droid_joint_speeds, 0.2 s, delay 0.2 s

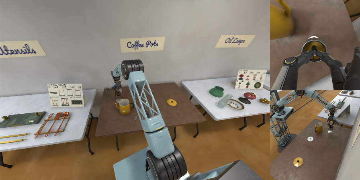R joints 3 53 7 73 -5 52 -31, 896 25 144, 4 3 -100, 82 58 5, 4, tips 0 -16 176, 30 124 158, 0 11 179, -30 120 161. Torso joints 509. Camera 18 169 910, 70 -31 -64, -40 -92 0

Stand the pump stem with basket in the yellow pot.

[0.00, -0.04, 0.00, 0.00, 0.00, 0.04, 0.00, 1.00, 0.000, 0.010, -0.004, 0.000, -0.028, 0.020, 0.000, 0.000, 0.000, 0.000, -0.019, 0.012, 0.000]
